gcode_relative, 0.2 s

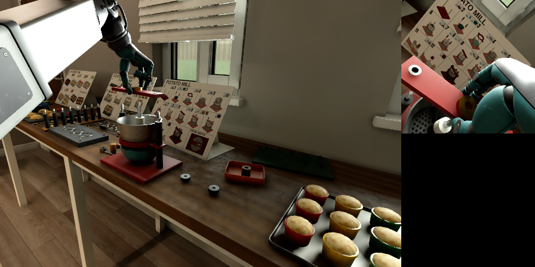R 690 339 256, 0 1 -100, 100 -5 0, 32, tips 15 23 122, 23 70 123, 7 70 123, -8 29 71, -16 29 63. Base. Camera 229 -182 331, 81 49 -30, 53 -85 4

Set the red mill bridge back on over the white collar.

G91 G1 X-2.0 Y-6.6 Z-13.0 A0.0 B0.0 C0.0 S17.1
